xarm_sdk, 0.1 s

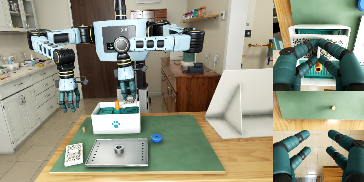R 480 -118 114, 0 -1 -100, 98 22 0, 32, tips 18 -24 131, 19 25 131, -19 23 131, -19 -24 131. L 419 134 154, -6 9 -99, 98 20 -4, 0, tips 20 4 130, 19 -7 130, -19 -7 131, -19 7 131. Base. Camera 1170 359 416, -93 -24 -29, -24 97 -4
right.set_servo_cartesian([480.4, -118.4, 114.4, 180.0, 0.5, 102.5])
right.set_gripper_position(243)
right.move_thumb(18.2, -23.6, 130.9)
right.move_index(18.6, 24.5, 130.6)
right.move_middle(-18.6, 23.5, 130.6)
right.move_ring(-18.6, -23.7, 130.8)
left.set_servo_cartesian([418.8, 133.7, 153.6, -177.8, -5.5, 101.6])
left.set_gripper_position(0)
left.move_thumb(19.6, 4.5, 130.2)
left.move_index(18.6, -6.7, 130.2)
left.move_middle(-18.6, -7.4, 130.7)
left.move_ring(-18.6, 6.8, 130.9)
base.move(0.0, 0.0, 0.0)

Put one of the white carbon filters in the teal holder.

right.set_servo_cartesian([480.4, -118.0, 114.4, 180.0, 0.5, 102.5])
right.set_gripper_position(245)
right.move_index(18.6, 25.0, 130.6)
right.move_middle(-18.6, 23.7, 130.6)
right.move_ring(-18.6, -23.4, 131.0)
left.set_servo_cartesian([417.4, 131.1, 146.6, -177.9, -5.5, 102.1])
left.move_thumb(18.6, -4.2, 125.6)
left.move_index(18.6, 7.4, 123.0)
left.move_middle(-18.6, 8.9, 122.8)
left.move_ring(-18.6, -10.0, 122.4)
base.move(0.1, -0.1, 0.0)
